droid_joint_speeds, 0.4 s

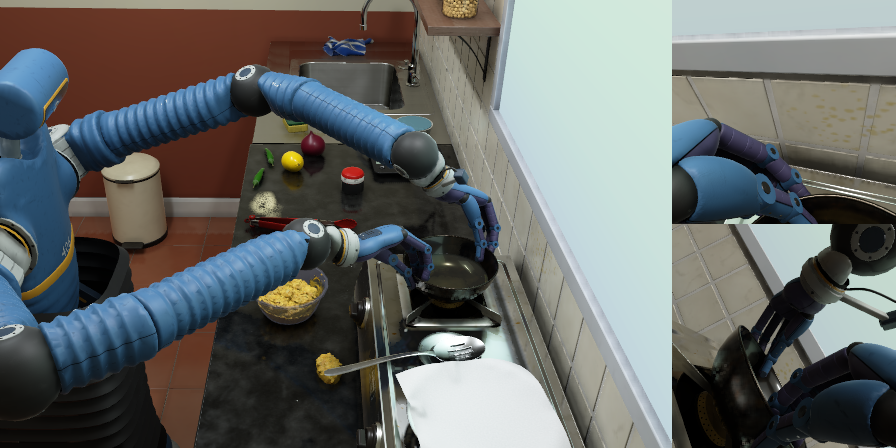R joints 137 57 -120 111 -136 31 -128, 849 -281 206, 62 1 -78, 68 48 55, 3, tips 15 32 144, 23 50 144, 7 50 143, -10 54 138. L joints 122 0 -105 55 81 -67 110, 991 -198 207, 25 -46 -85, -78 -62 11, 4, tips 15 -30 144, 24 -49 143, 7 -49 142, -10 -47 138. Torso joints 222. Camera 678 -1351 989, 2 85 -53, 100 -2 2

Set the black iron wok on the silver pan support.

[0.13, 0.01, -0.04, 0.03, 0.14, 0.02, -0.08, 0.77, 0.000, -0.035, -0.002, -0.002, 0.035, -0.004, 0.000, 0.031, -0.001, 0.000, 0.031, 0.000, 0.02, 0.02, 0.04, -0.03, 0.02, -0.03, -0.07, 0.77, 0.001, 0.036, 0.000, -0.003, -0.033, 0.000, 0.000, -0.033, 0.000, 0.000, -0.034, -0.002, 0.004]
